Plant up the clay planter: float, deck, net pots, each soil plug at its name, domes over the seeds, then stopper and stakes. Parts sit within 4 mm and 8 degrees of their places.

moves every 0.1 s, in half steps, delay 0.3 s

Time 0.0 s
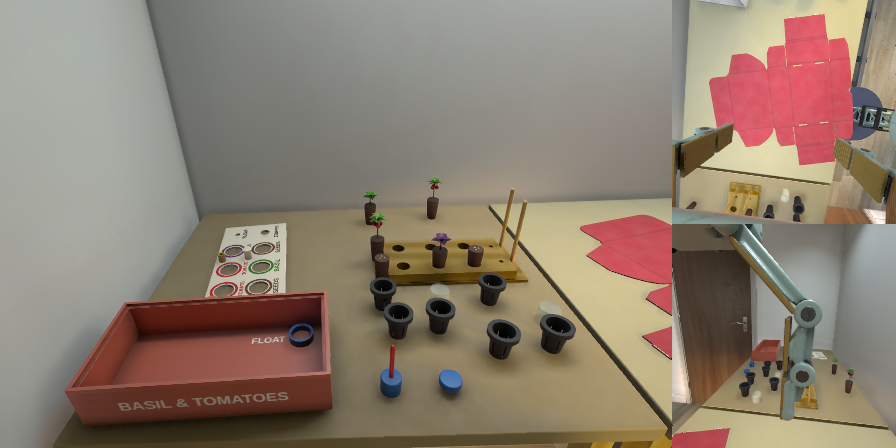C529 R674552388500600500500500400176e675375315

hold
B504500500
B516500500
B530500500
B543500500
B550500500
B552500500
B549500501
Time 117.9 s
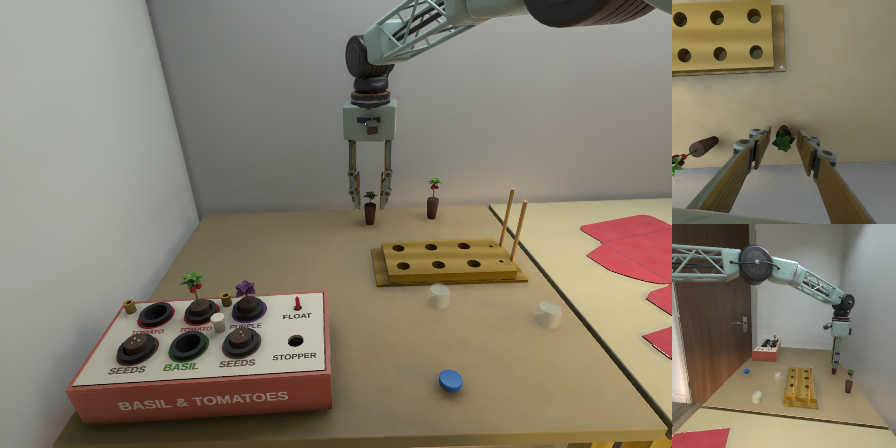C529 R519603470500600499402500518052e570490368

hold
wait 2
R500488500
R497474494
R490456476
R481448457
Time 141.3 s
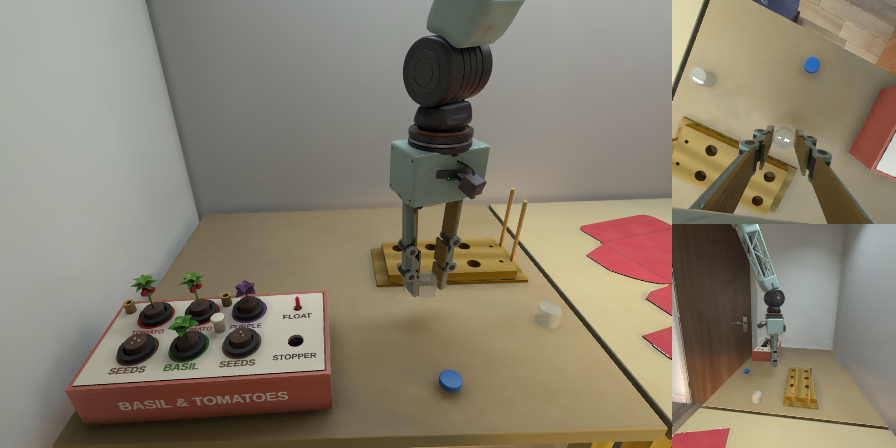C529 R533600381500600501405500469041e567413331

R404474449497486503500
R400474454499486501500
R402474458499484501500
R399474461499484504500
R399476464499484504500
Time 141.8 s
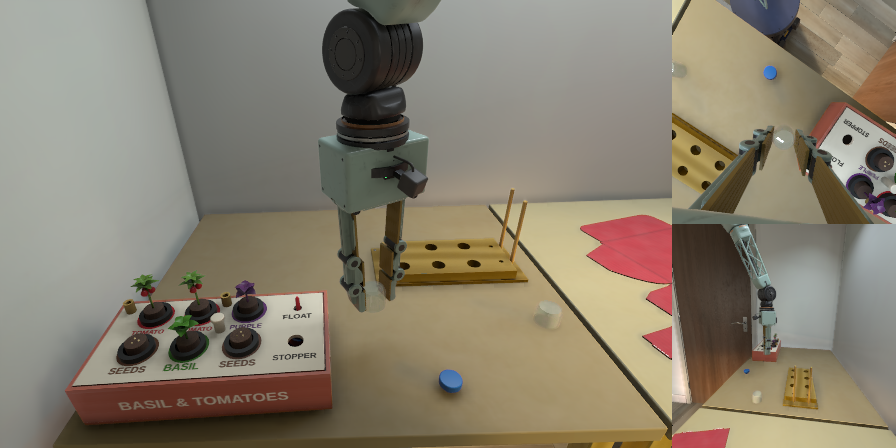C529 R507592365501600500411501455041e553410317

R396476467499484504500
R398478471500486503500
R406482476500488503500
R423496482500490503500
R443510487499494504500
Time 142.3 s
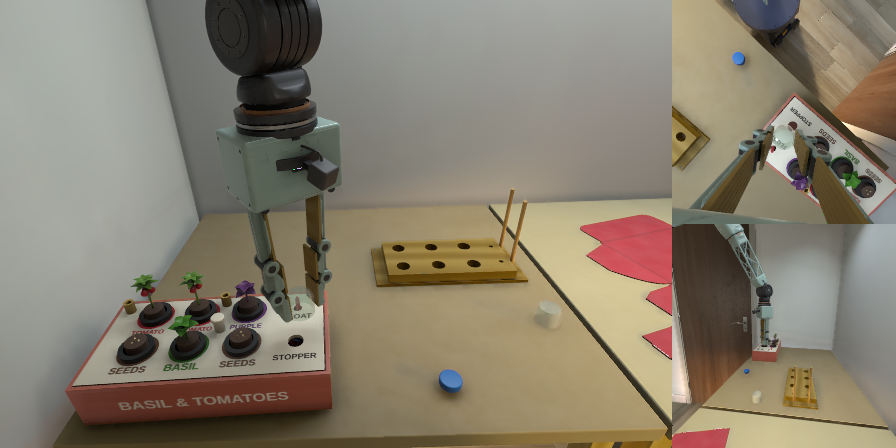C529 R480585354501600500419501442041e540412305

R469520495
R487520499
R497514500500500503500
R500508500
hold
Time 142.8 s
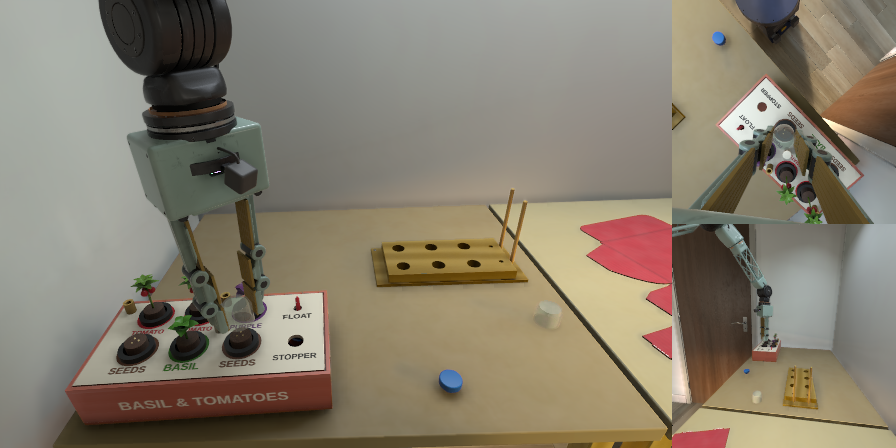C529 R461585350501600500423501436041e531419301

hold
hold
R501508501
R503516500
R503524500
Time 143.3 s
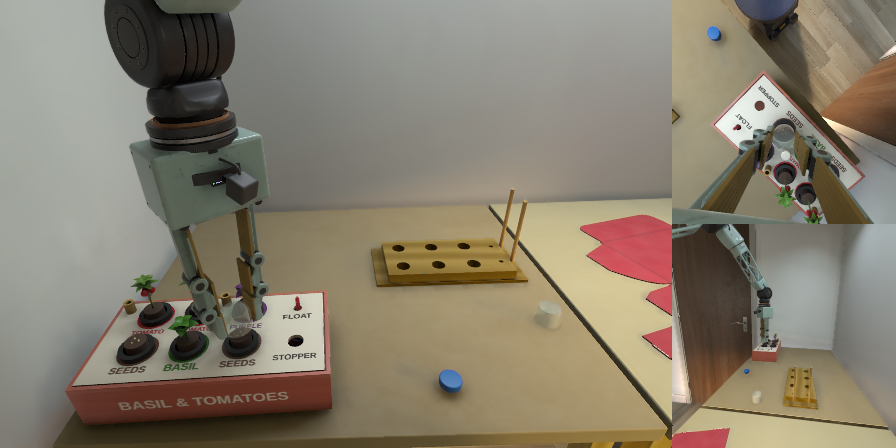C529 R461587350500600500423500436041e530420301

R500526500
R499522501
R500516500
R501506499501500501500
hold
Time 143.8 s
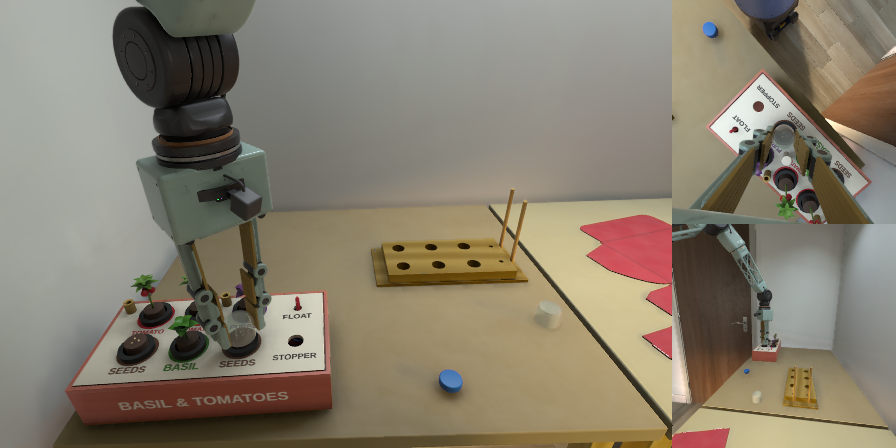C529 R461592350500600499423500436041e529423303

R500502500
hold
R499502501500500500510
R499502501500500500509
hold
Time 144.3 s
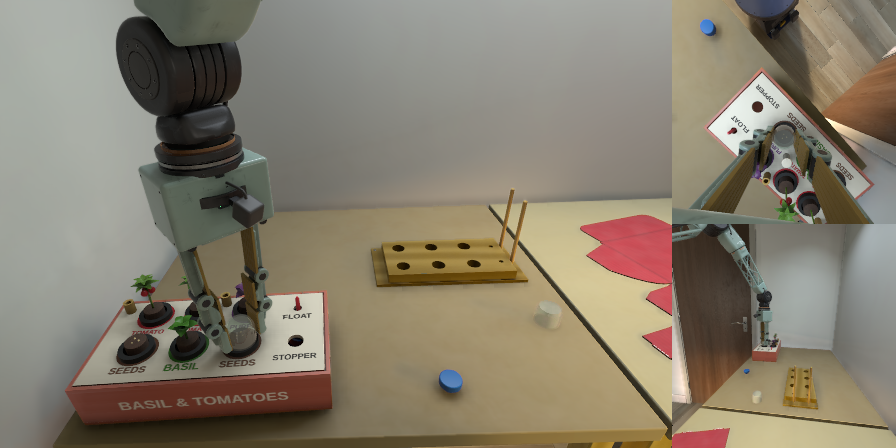C529 R461593350500600500423500436041e528423303

hold
R500498500
R500488500
R501474499
R506454500
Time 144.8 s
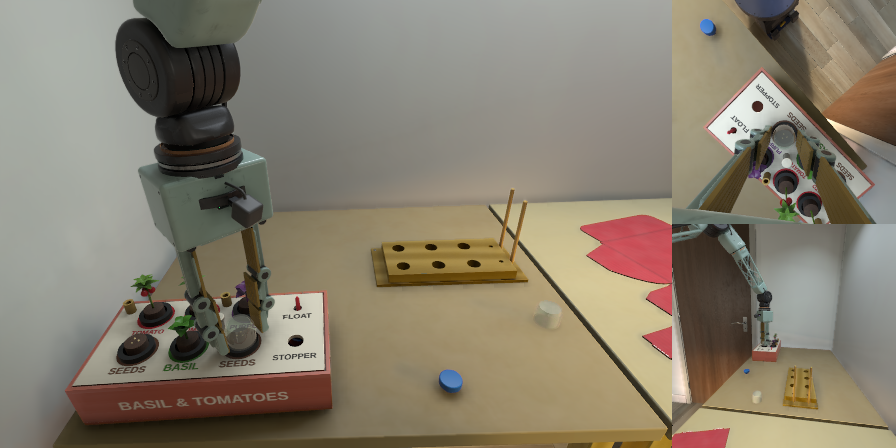C529 R461593350500600500423500436050e528424303

R516444501500500500508
R545456502
R574478504
R595498505
R603508505
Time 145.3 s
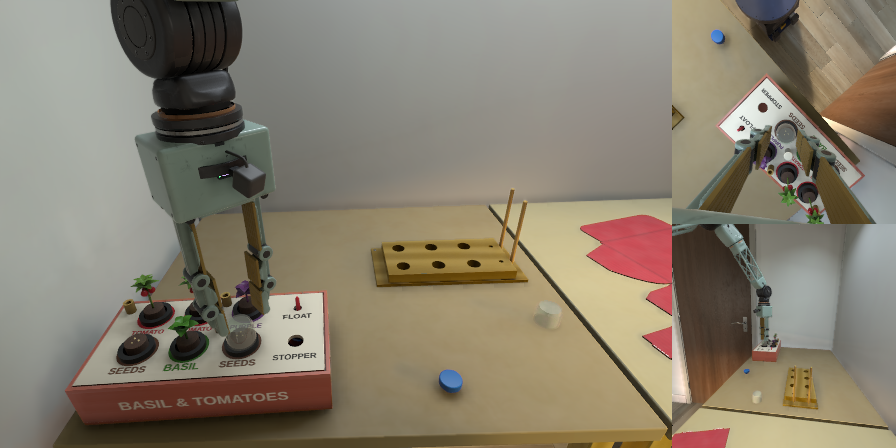C529 R464583350500600500423500436051e532418301

R606512508
R606514511
R608512512
R606512514
R605514515
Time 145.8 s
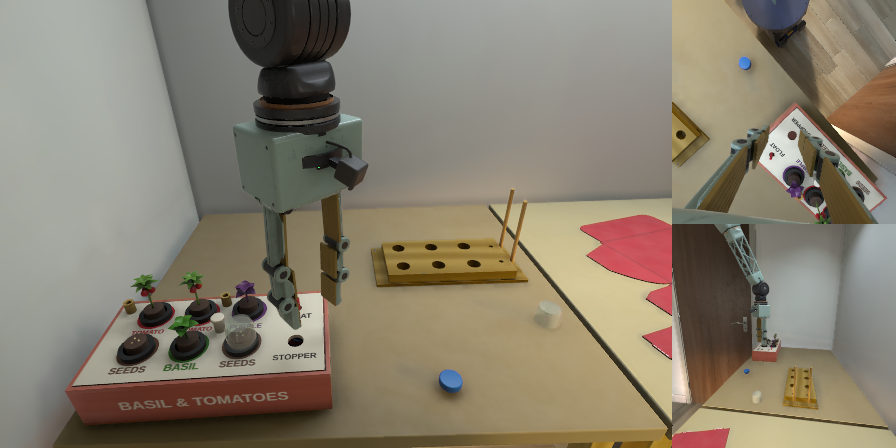C529 R490584352498600500423499436058e545406304

R604514517
R605514518
R606514519
R605512521
R605512524
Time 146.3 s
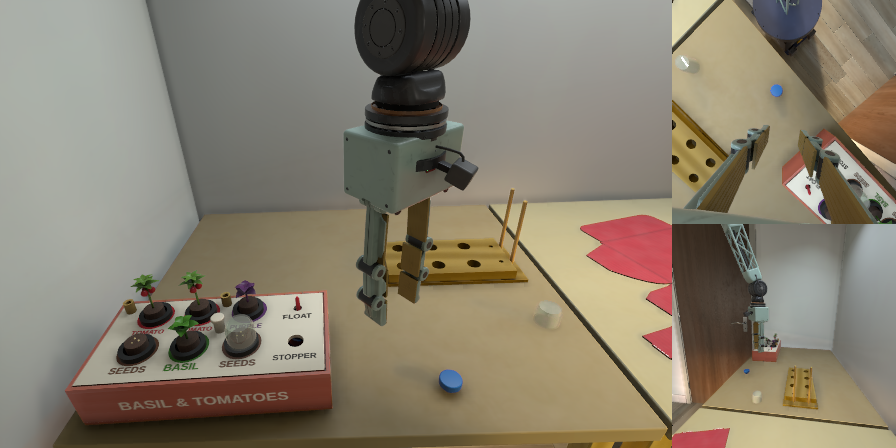C529 R519587355498600500423499436058e559401312

R602514526
R602514526
R602512529
R602512529
R601514534
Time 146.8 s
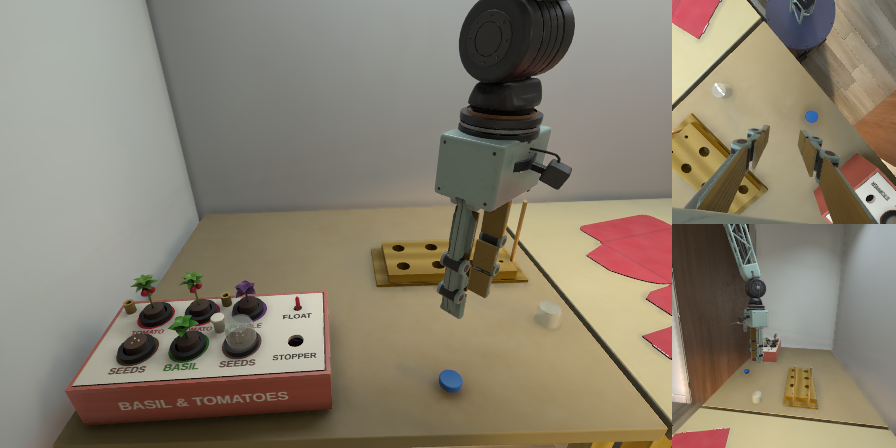C529 R548591362498600500423499436058e574398321

R601514534
R595514534
R588516532
R566524524
R543530516
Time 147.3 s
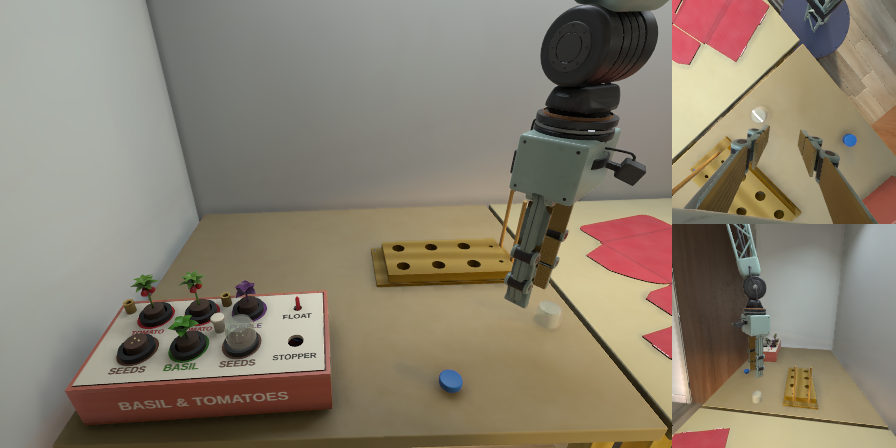C529 R576595370499600500423499436058e591399332

R521530510
R509522506
R501512501
R500506500
R500502500
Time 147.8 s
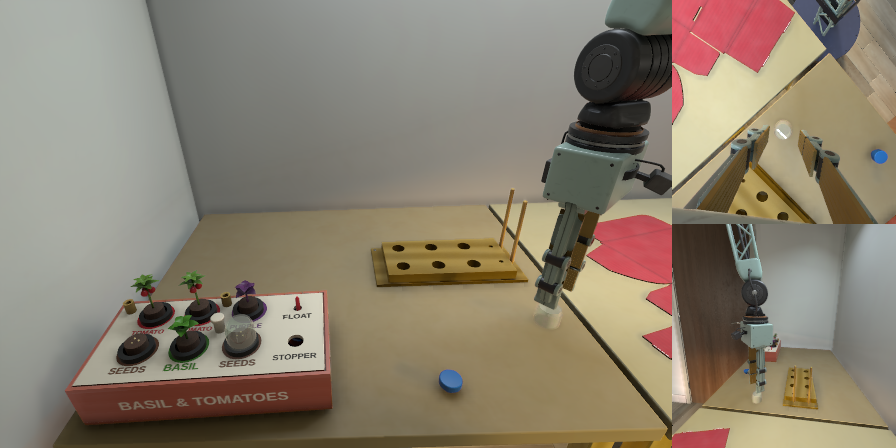C529 R589601375499600499423499436058e601404341

hold
hold
R500512500
R500526500
R501542501
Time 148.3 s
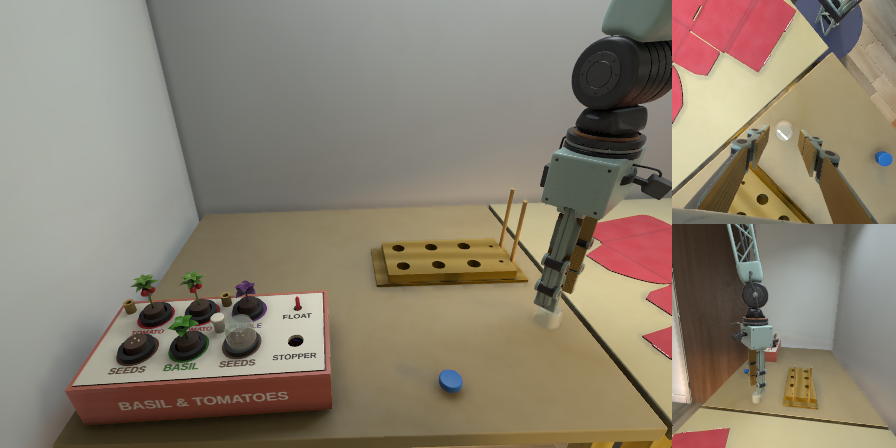C529 R589603375500600500423500436058e601405342

R501548501
R500542500
R499526501501500501480
R501510499
R500504500
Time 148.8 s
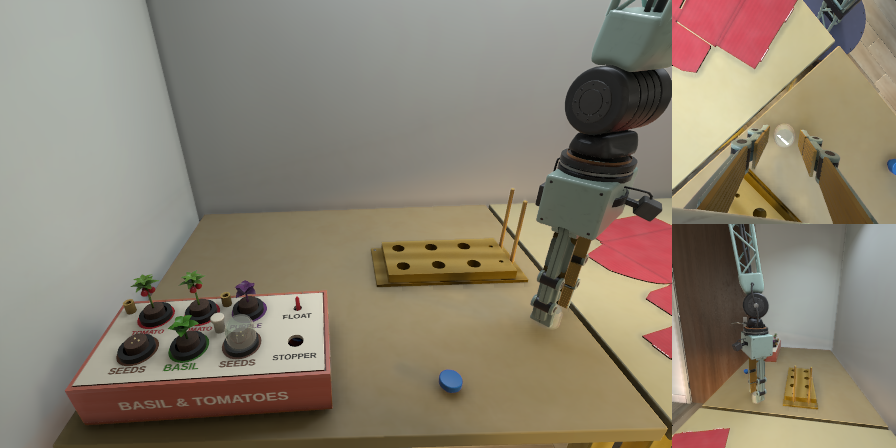C529 R589612375500600500423500436058e599412347

hold
hold
hold
hold
hold
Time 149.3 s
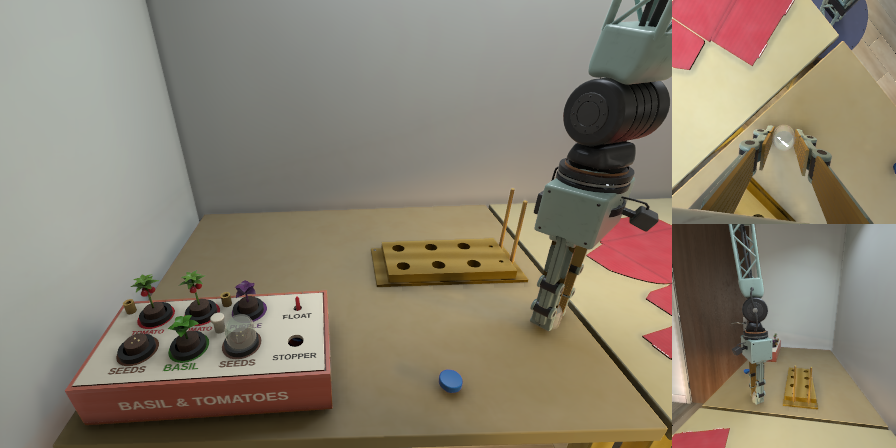C529 R589614375500600500423500436040e598415349

R500488500
R496474499
R474458495
R448452491499498499500
R421456487
R404468485
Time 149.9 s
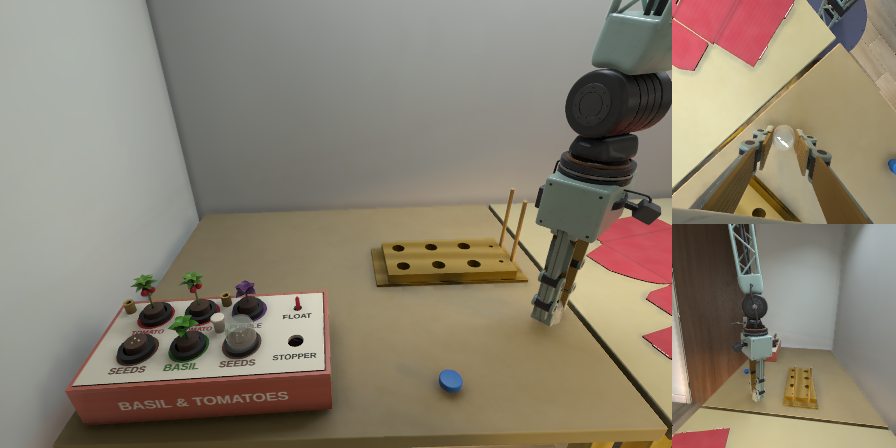C529 R588610375499600500423500436040e599413347

R395476482
R394476484499498501500
R395474482
R395476482500498503500
R395476482500498503500
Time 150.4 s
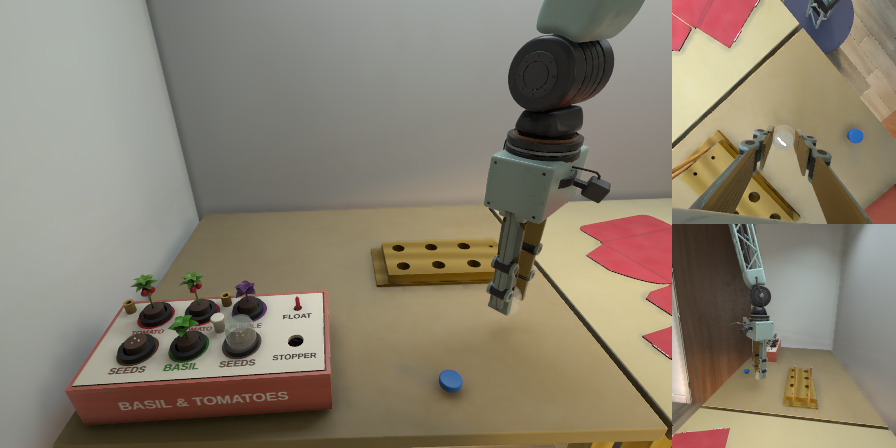C529 R564600371501600500424501435040e585406335

R394476484
R395478482499498504500
R395478482
R395476482500498503500
R395476482500498503500
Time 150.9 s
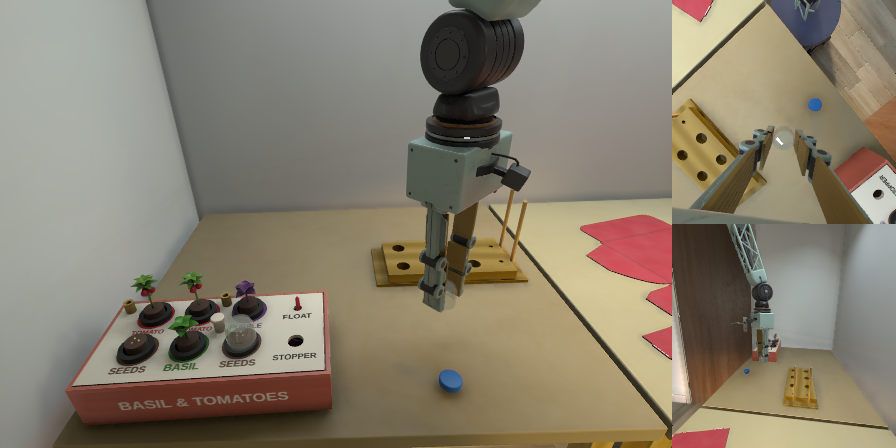C529 R536593366502600500425501434040e569404324

R394476484499498504500
R395476485499498504500
R396476483
R395476482500498503500
R395476485
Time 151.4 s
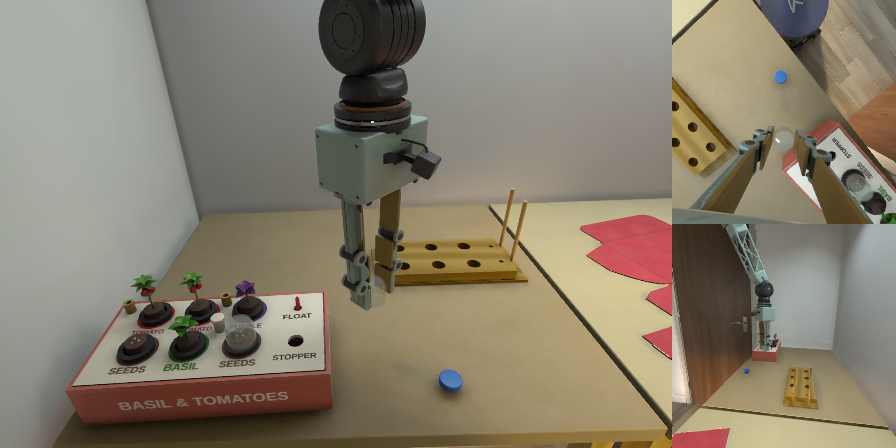C529 R507587362501600500426501433040e555405314

R395478485500498503500
R396478483
R394478484499498504500
R395476485500496503500
R396476483
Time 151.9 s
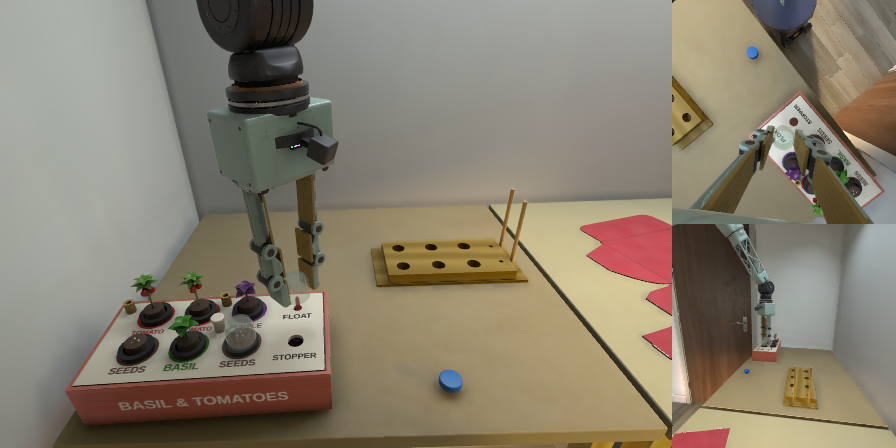C529 R478580357502600500427501432040e542410306

R395478482
R395482485500498506500
R392494485
R396506483501498504500
R408528486
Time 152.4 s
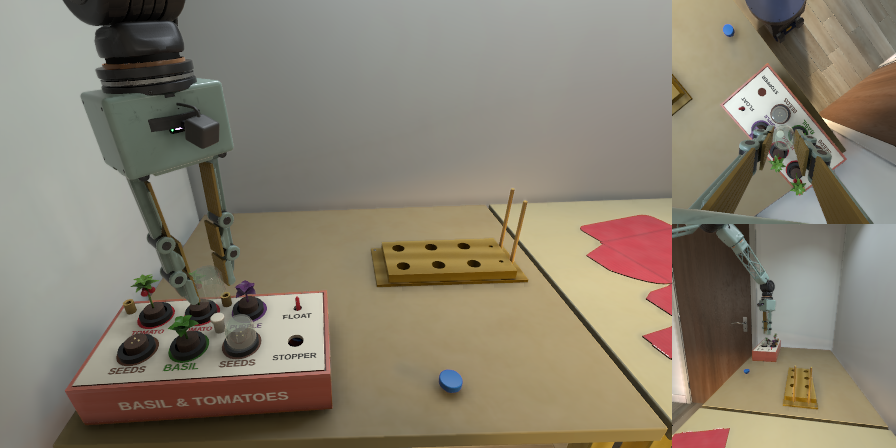C529 R450573352502600500428501430040e530419300

R426548490
R455558495
R477554498
R493538502
R499524501
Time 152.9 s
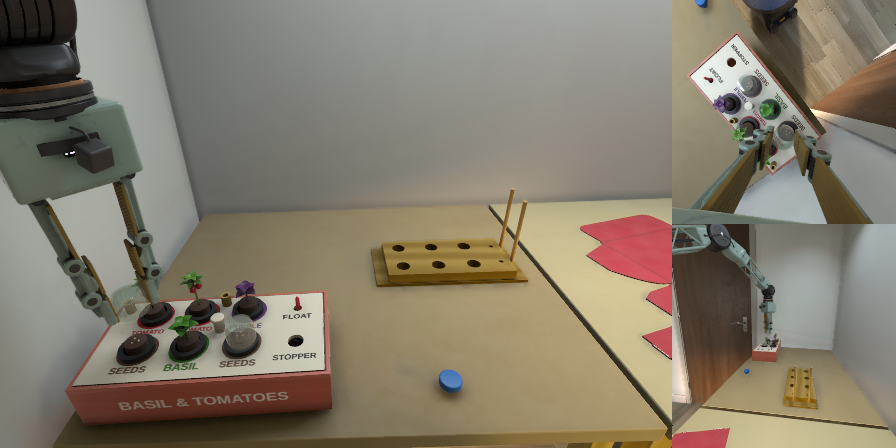C529 R425579348502600500429501429040e515437297

R500512500
R500508500
hold
hold
hold
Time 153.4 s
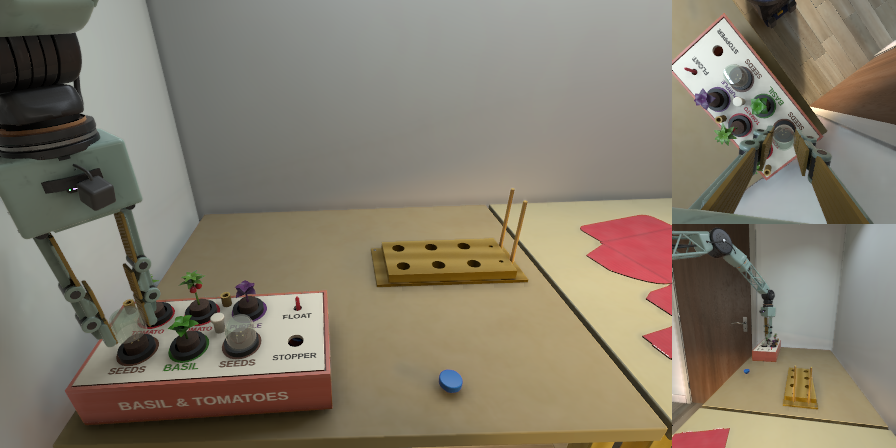C529 R423587348500600500429500429040e512444297

R500514500
R501530501
R500534500
R500524500
R500512500
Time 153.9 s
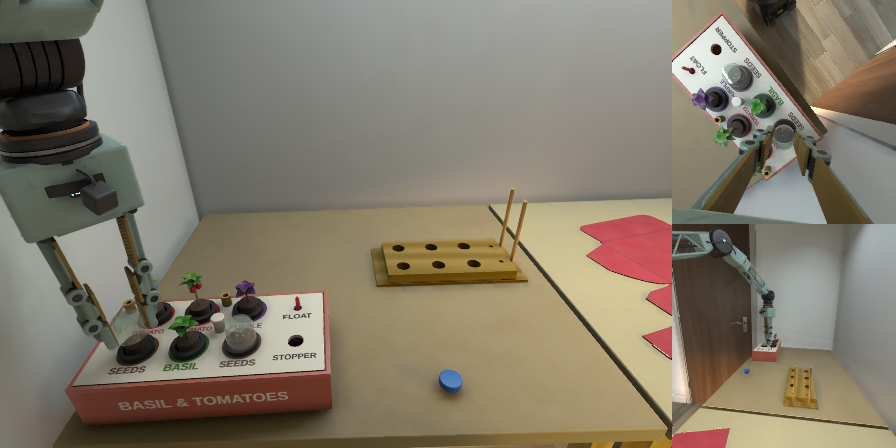C529 R424589348500600500429500429040e512444297

hold
hold
hold
R500502500500500500510
hold
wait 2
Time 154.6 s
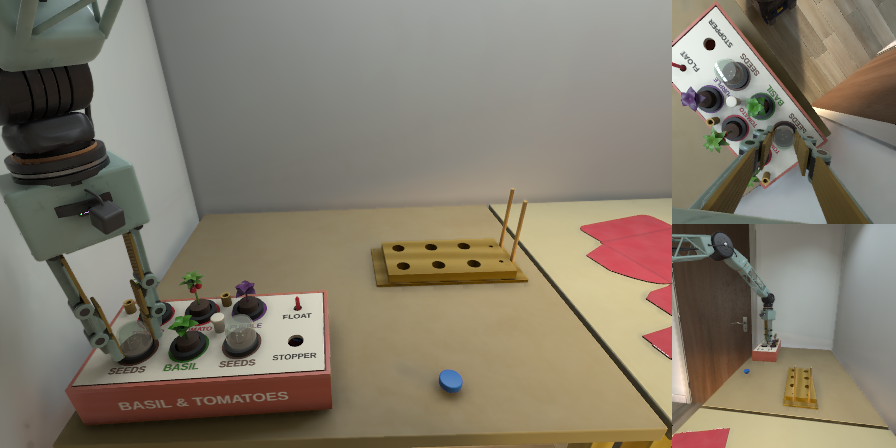C529 R424593348500600500429500429040e511447298

R500492500
R500480500
R503462500
R508442497
R528436494
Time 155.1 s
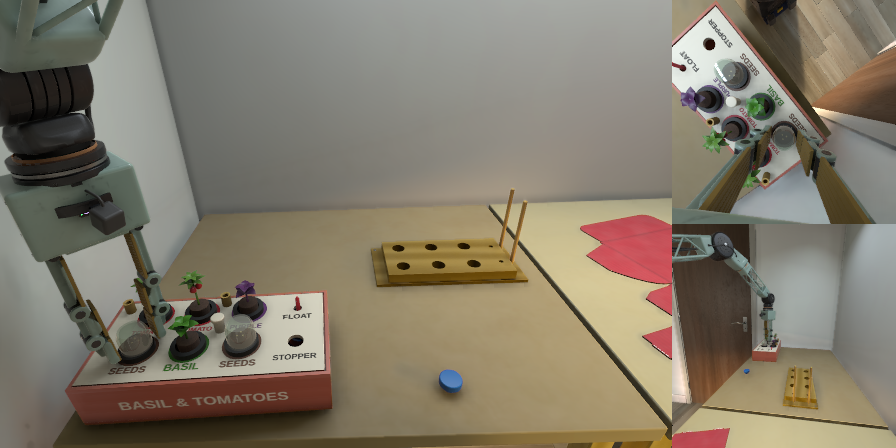C529 R424593348500600500429500429050e511447298

R556448488
R580474483
R597494480
R604508478
R607512478
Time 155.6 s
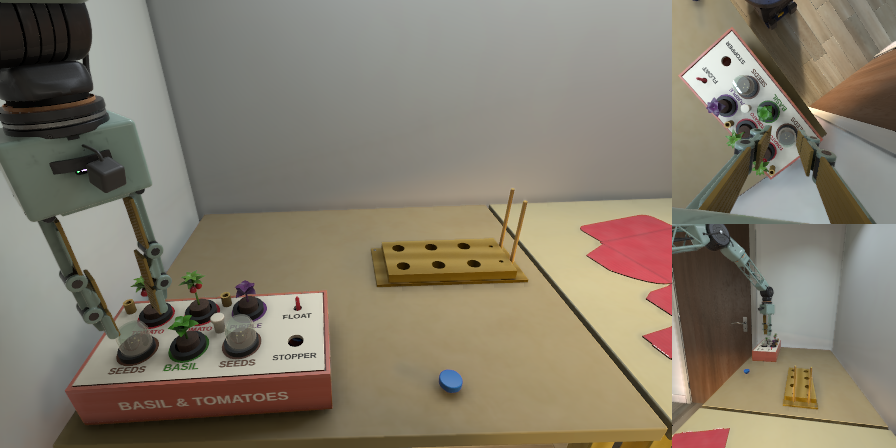C529 R430580347499600501429500429050e517433296

R607512481
R607512487
R607514487
R606514488
R606514494
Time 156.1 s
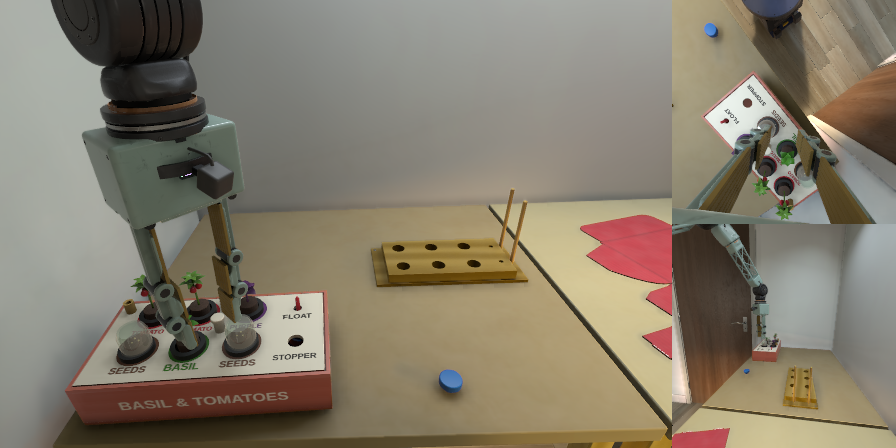C529 R458581341498600501429499429050e531414295

R609514497
R609514499
R609514502
R608514507
R606514508
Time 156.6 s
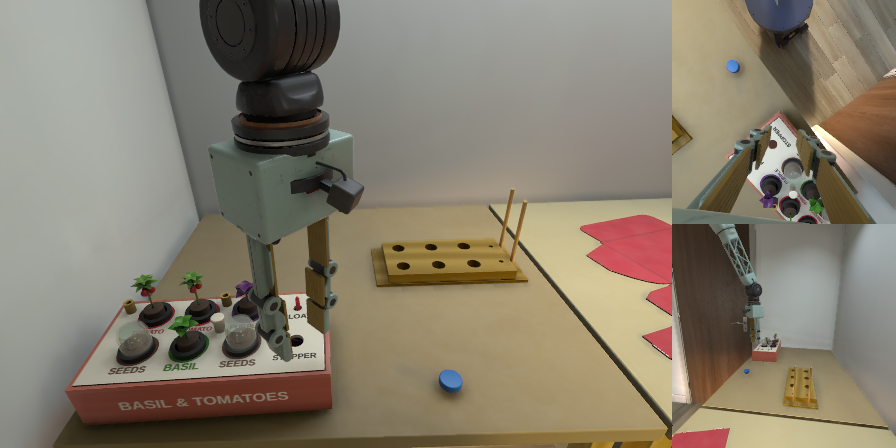C529 R487585339498600501429499429050e543403298

R606516511
R604522514
R595536514
R581552511
R560556507
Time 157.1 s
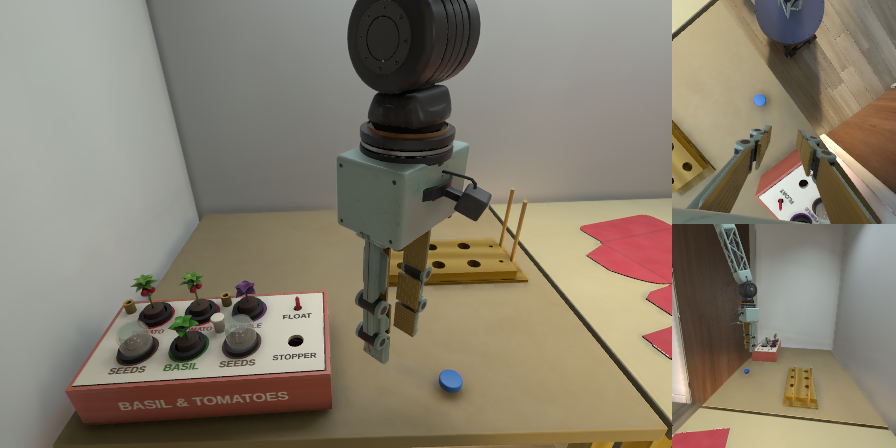C529 R517589340498600501429499429050e556398305

R535554504
R517544503
R504530501
R501516499
R500508500
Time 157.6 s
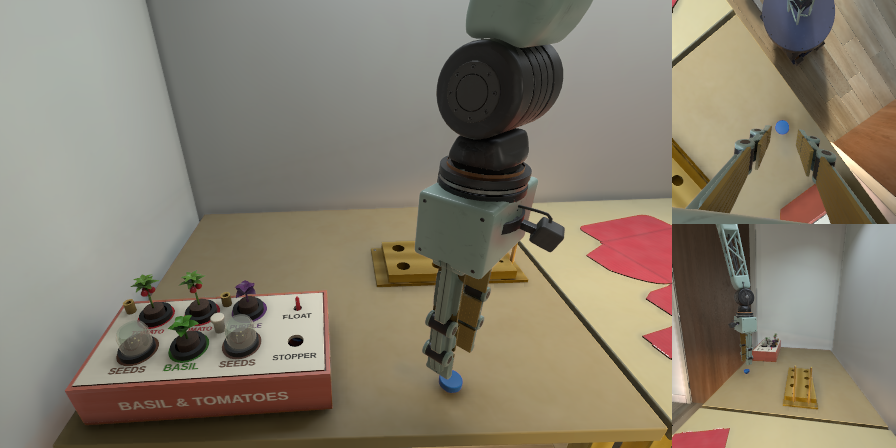C529 R536602343499600500429499429050e560404317

hold
hold
hold
R501514499
R501528499
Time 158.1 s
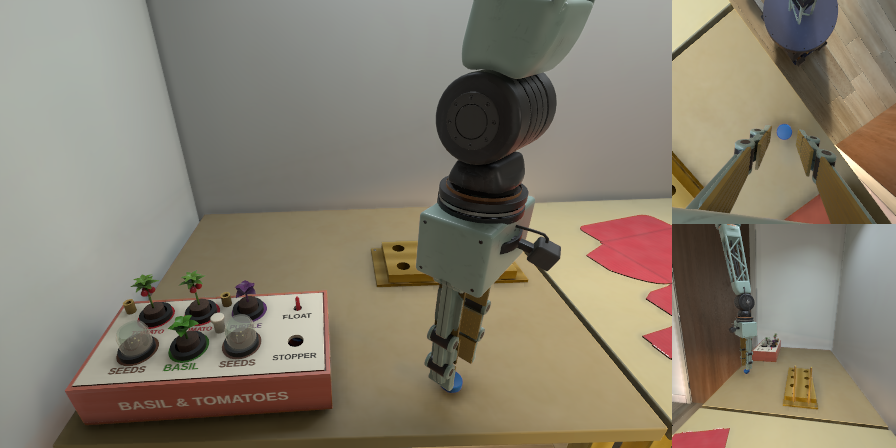C529 R537606343500600500429500429050e558408319

R500532500
R500524500500500500473
R500514500
R501508501
hold
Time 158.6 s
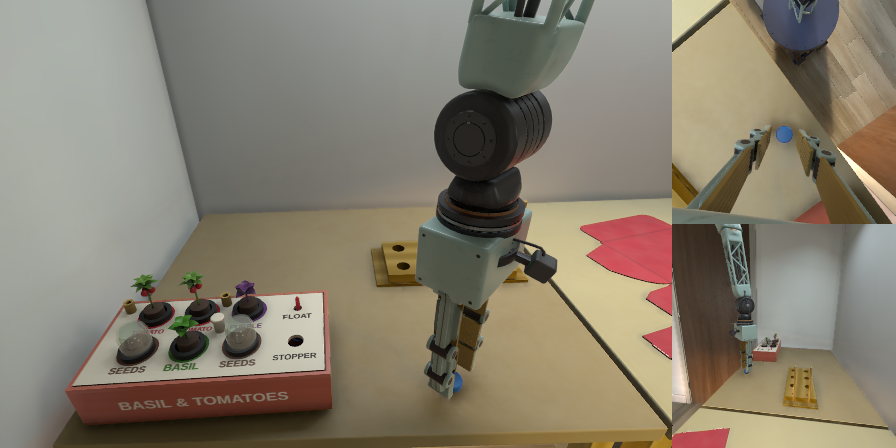C529 R537611343500600500429500429050e556412321

R500500500
hold
hold
hold
hold
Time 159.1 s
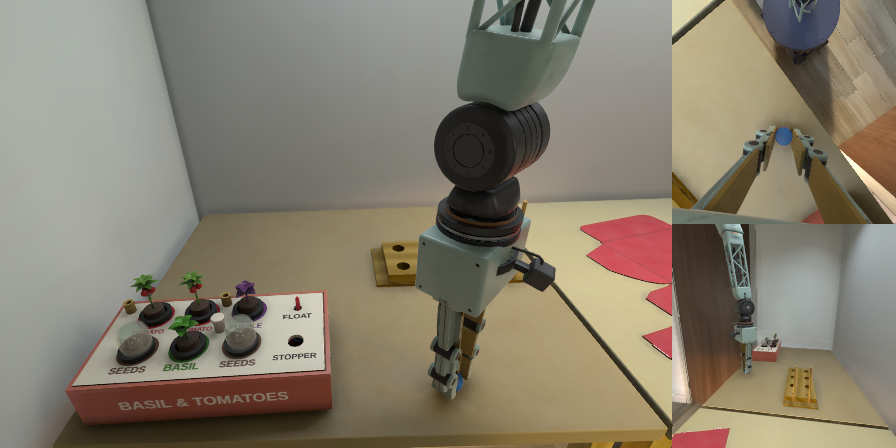C529 R537613343500600500429500429031e555414322

R500486500
R496470501
R479450502
R458438504
R431438508
R408448514
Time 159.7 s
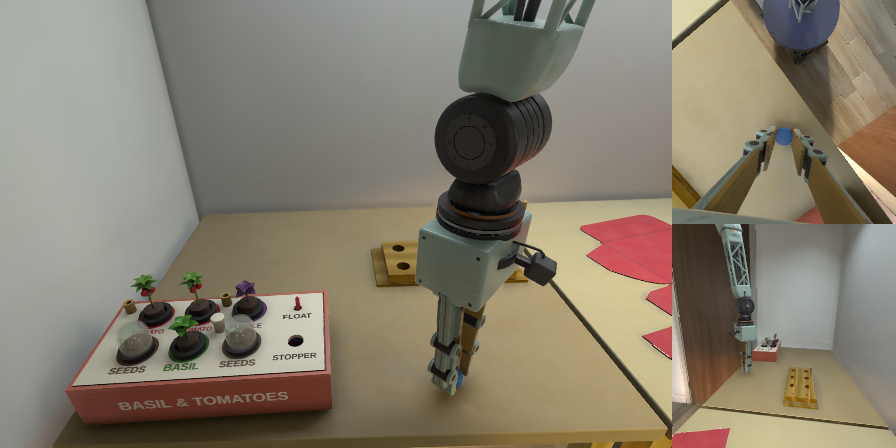C529 R537610343500600500429500429031e556411321

R397460515
R393466513
R393470513
R393470513
R397470512
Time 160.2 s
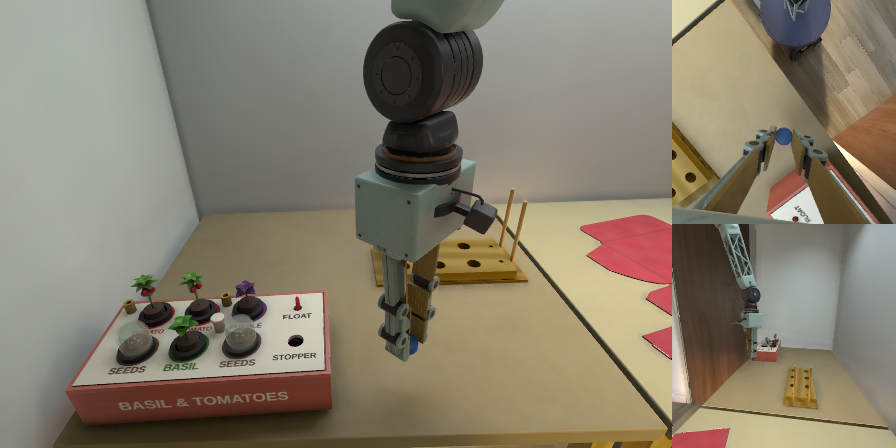C529 R517595346502600500429501429031e553404310

R404474513
R420490511
R442506508
R468518505
R487518502
